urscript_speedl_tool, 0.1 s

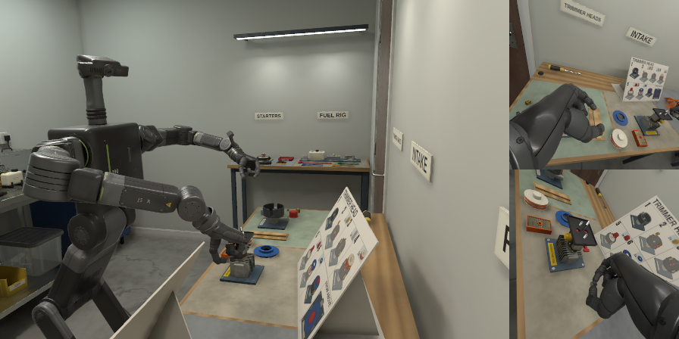R -83 442 883, 0 100 0, 85 0 53, 2, tips 18 34 106, 19 58 108, 6 44 65, -10 42 57, -22 42 52. L -31 319 1417, -6 58 -81, -100 0 8, 19, tips 15 -23 125, 15 -70 125, 7 -43 74, -9 -40 66, -21 -39 59. Base. Camera 1420, -1 20 98, 100 3 0

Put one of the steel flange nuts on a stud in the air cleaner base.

speedl(in_tool([0.063, 0.125, -0.177, 0.00, 0.00, 0.30]), a=5) # right
rq_move(255) # right
set_thumb([0.000, 0.000, 0.000]) # right
set_index([0.000, 0.000, 0.000]) # right
set_middle([0.000, 0.000, 0.000]) # right
set_ring([0.000, 0.000, 0.000]) # right
set_little([0.000, 0.000, 0.000]) # right
speedl(in_tool([0.000, 0.000, 0.000, 0.00, 0.00, 0.00]), a=5) # left
rq_move(205) # left
set_thumb([0.000, 0.000, 0.000]) # left
set_index([0.000, 0.000, 0.000]) # left
set_middle([0.000, 0.000, 0.000]) # left
set_ring([0.000, 0.000, 0.000]) # left
set_little([0.000, 0.000, 0.000]) # left
set_base([0.000, 0.000, 0.00])
